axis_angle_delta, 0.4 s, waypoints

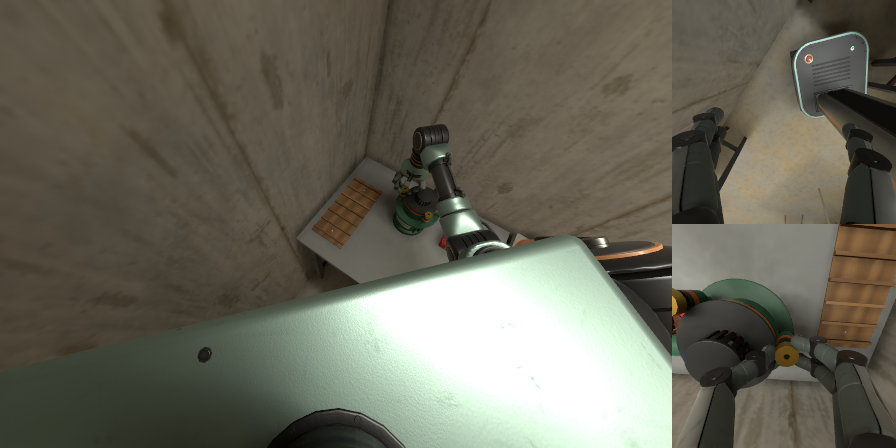R 505 -366 193, 0 0 -100, 67 74 0, 15, tips 0 -16 144, 12 16 145, -12 18 145. L 70 275 53, 0 0 -100, -27 -96 0, 126, tips 0 75 146, 12 -74 147, -12 -74 147. Base. Camera 112 -14 867, 42 -10 -90, -23 -97 0

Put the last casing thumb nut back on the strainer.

right position: 0.1 0.3 -0.1; rotation: 0.00 0.00 -1.00 55.7; gripper: 0.1; thumb: 0.0 1.5 -0.6; index: 0.0 -0.9 -0.3; middle: 0.0 -1.5 -0.5
left position: 0.0 0.0 0.0; thumb: 0.0 0.0 0.0; index: 0.0 0.0 0.0; middle: 0.0 0.0 0.0
base: 0.0 0.0 0.0
